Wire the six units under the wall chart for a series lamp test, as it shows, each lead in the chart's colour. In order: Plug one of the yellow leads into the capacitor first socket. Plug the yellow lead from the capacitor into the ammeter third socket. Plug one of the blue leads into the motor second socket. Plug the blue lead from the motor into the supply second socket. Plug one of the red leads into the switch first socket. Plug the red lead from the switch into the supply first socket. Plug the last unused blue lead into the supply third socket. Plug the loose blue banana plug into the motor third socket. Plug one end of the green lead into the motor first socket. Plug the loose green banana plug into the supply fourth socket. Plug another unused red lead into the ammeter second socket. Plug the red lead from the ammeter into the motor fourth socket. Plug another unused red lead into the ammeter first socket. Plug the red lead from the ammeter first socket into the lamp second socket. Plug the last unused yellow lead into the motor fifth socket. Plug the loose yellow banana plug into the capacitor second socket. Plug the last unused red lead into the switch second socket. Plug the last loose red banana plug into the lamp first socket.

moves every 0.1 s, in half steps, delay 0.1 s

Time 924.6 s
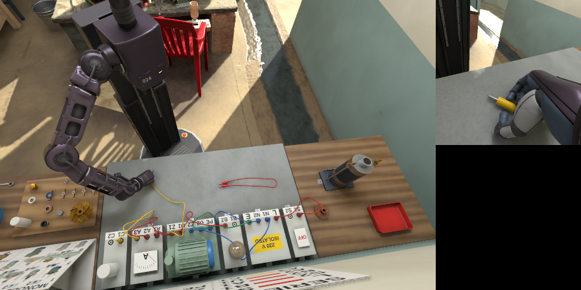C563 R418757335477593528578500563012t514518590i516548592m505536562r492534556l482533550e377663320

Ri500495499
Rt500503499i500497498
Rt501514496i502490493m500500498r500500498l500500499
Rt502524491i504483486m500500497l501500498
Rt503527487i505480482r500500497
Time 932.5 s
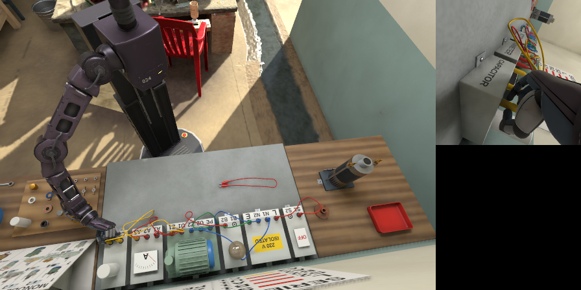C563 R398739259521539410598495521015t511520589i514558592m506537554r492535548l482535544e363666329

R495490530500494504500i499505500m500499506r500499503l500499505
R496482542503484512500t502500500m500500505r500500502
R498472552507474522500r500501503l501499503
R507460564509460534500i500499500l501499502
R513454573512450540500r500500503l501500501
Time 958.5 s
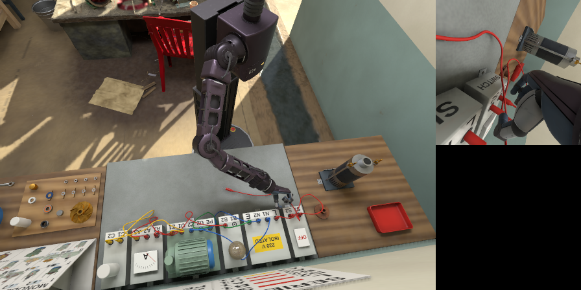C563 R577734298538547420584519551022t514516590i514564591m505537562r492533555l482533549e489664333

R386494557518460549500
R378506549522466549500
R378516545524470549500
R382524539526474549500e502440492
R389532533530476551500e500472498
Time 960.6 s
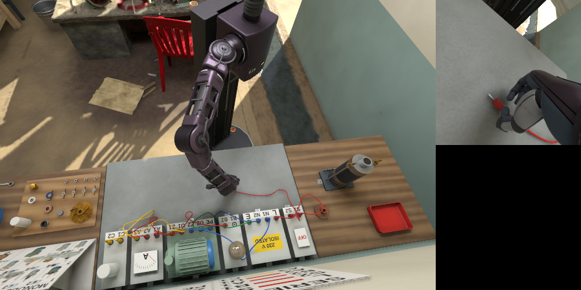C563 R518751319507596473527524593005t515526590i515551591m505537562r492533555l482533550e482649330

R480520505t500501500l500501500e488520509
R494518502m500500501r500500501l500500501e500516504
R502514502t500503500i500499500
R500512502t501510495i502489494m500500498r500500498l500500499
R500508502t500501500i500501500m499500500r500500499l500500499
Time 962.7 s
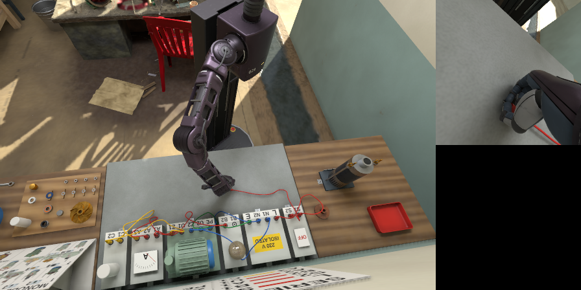C563 R515756320506596473529524593000t515534590i516545591m506536559r492534553l482533548e481653332

R506502542506504510500
R507502558509506512500t501508496i501493496r500501499e498502502
R507502566511508512500e494508504
R505500566511508512500t501509495i501492495m500500499l500500499e494508504
R507500566513506511500
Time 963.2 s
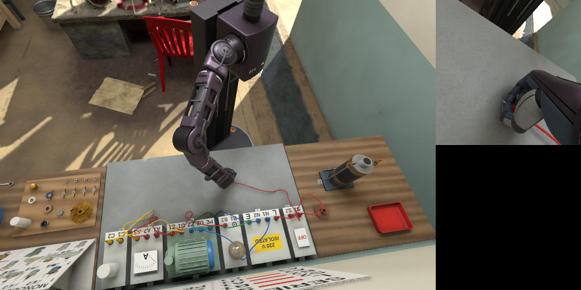C563 R516756332497598479532520593000t515534590i516545591m506536559r492535552l482533547e481653332

R507500566513506511500t501507497i501494496
R507502568513508511500t501508496i500493495r500500499e506512502
R507502568511508512500e504514504
R507500562511506512500t501509495i500492494
R506502552508506510500i498491494
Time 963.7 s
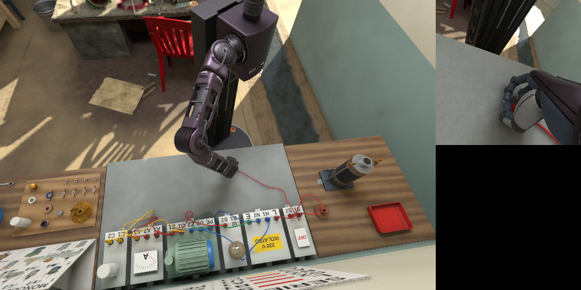C563 R518756350485598490536514592000t515534589i520545591m506536558r492535551l482533546e483655332

R506500536506504508500t501510495i498490493
R503500518
Rt503512494m500500499
Ri503489493r500500499l500501499
Rt503513493i503489492
Rt502510495i502491494
Rt501503498i501497498l500499500
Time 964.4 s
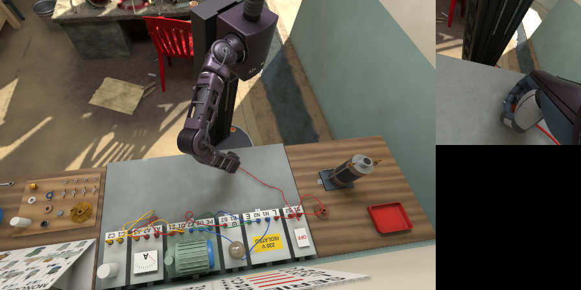C563 R518756354482598493537513592000t514534590i516545591m506536557r492535550l482534546e484655332

Rt500499500i500501500r500500501l500499501
Rt500497500i500503500
Rt500495500i499505500
Rt499483501i498517500m500500503r500500502l500500501
Rt499483501i498515500m500500504r500499502l501499502
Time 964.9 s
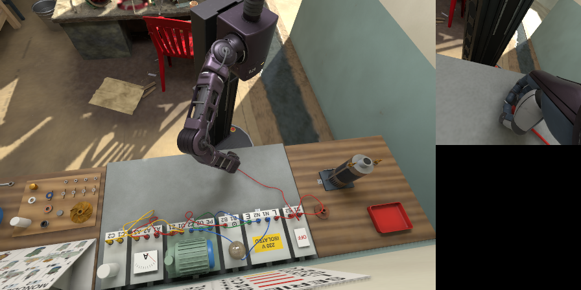C563 R518756354482598494537513592004t514528590i515551591m506536557r492535552l482533547e484656332

R500500502t499488501m500500504r500499503l501500503
Rt500496500i499505501m500500503r500500502l500500501
Ri499503501r500500502l500500501
Ri499503501l500500501
R502498502i499504501
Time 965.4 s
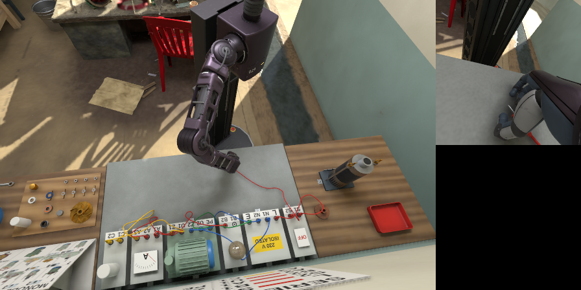C563 R518756354482598494537513592020t514516591i514561591m506536562r492534555l482533549e484656332

R502496502
R502490502
R502484502e486494503
R512476497506502504500i500498500e490500502
R522474491513502511500
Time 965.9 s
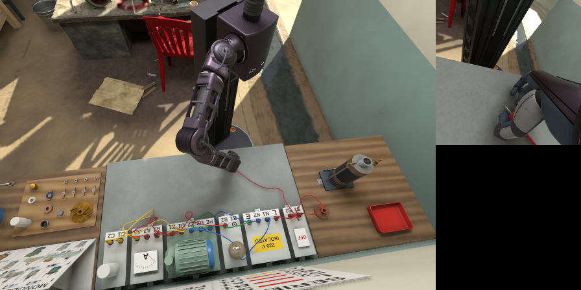C563 R519753354481598495537512592022t514516591i513564592m506536562r492534555l482533550e482655332

R537478484519502517500
R549482480523502521500
R547486482523502521500
R536490488517500515500
R518494495508500508500
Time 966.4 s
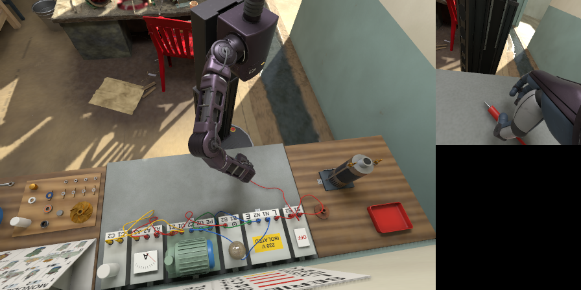C563 R528749350466593512537501593021t514516591i513563592m506536562r492534555l482533550e495658330

hold
R500500502
R500500504500500500500
hold
R500494502500502500500
R500482498502506500500
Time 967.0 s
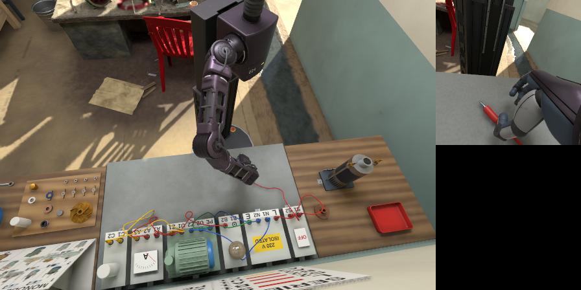C563 R529748350465593514538500593021t514516591i513563592m506536562r492534555l482533550e496659330

R500476494502514500500
R499476486502526500500
R499486482502534500500
R499502482500538500500
R499518486498534500500
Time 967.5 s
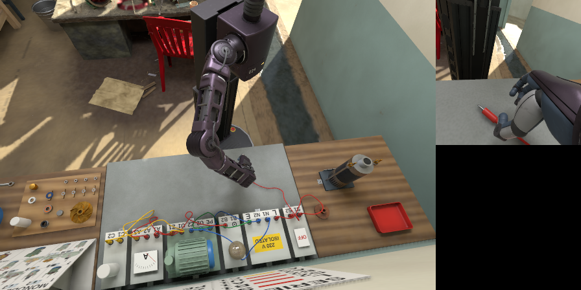C563 R529744347469592522555499583021t514516591i513563592m506536562r492534555l482533550e489656330

R500524490498524500500
R498520496498514500500
R500510500
hold
hold
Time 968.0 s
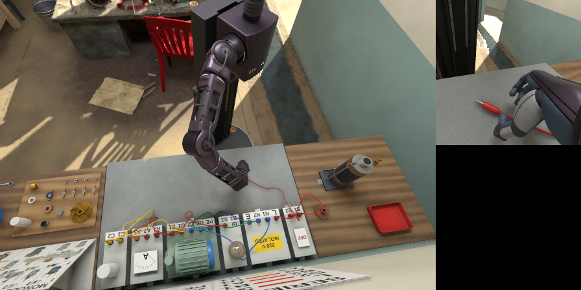C563 R529748345472593526568500574021t514516591i513563592m506536562r492534555l482533550e488658331

hold
R494508508t500505500i501495500
R489518515
R483528519i500495500
R483530519i500495500
R489526515t500502500i500495500
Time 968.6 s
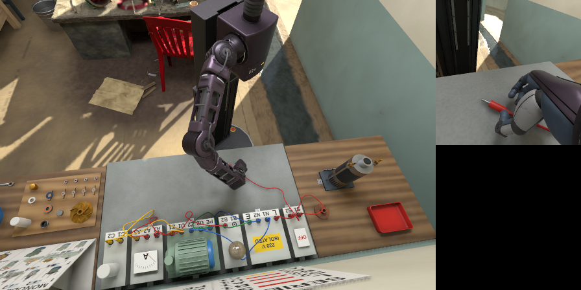C563 R525753348472593526568500574013t514521591i514557592m506536562r492534555l482533550e488661333

R496520508t500498500i501495500
R500512504t500496500i501495500
R500506502i501495500
Ri501495500
R500502502i500495500
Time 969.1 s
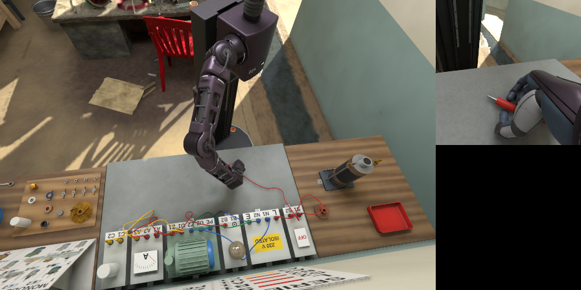C563 R525757349472593525568500574012t514518591i516549592m506536562r492534555l482533550e488663333

Ri500495500
Ri500495499
Rt500504499i501497498
Rt501515495i503488491m500500498r500500498l500500499
Rt503525489i505482484m500500497l500500498
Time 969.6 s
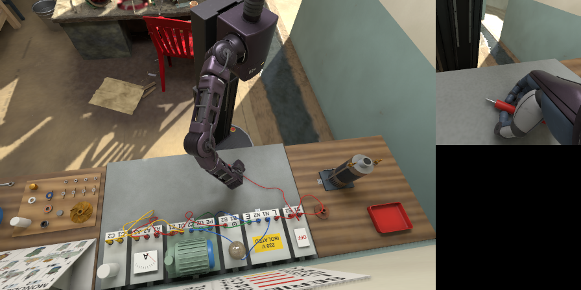C563 R525757349472593525568500574006t514521590i516543590m506536562r492534555l482533550e488663333

Rt503525487i505481483r500500497l501500498
Rt502518492i504484487m500500497l501501498
Rt501512494i503486490m500500497r500500498l501501498
Rt500507496i502489492r500500498
Rt500510494i503486489m500500497r500500498l500500498
